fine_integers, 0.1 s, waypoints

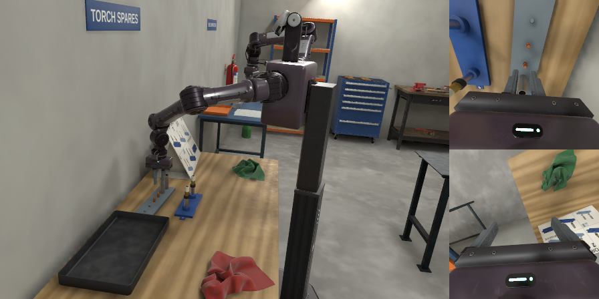R 376 -457 445, 0 0 -100, 0 100 0, 110. L 511 310 89, 0 0 -100, 97 25 -1, 24. Base. Camera -324 1616 775, 36 -88 -32, -92 -39 7
37637,-45710,44518,-8,-31398,-19,11000,51132,30952,8945,-19173,-24868,88,2388,0,0,0

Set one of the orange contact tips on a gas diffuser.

37585,-45684,44542,-7,-31404,-15,11000,51211,31115,7671,-19184,-24890,42,2388,-19,-75,3
